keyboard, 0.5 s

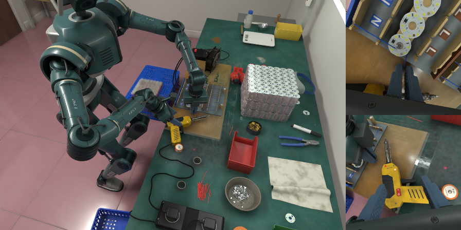R 23 767 693, 60 78 20, 31 1 -95, 62. L 113 851 817, 0 100 1, 100 0 8, 6. Base. Camera 868, 1 73 68, 100 -1 0

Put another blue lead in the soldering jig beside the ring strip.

L> f2 x3
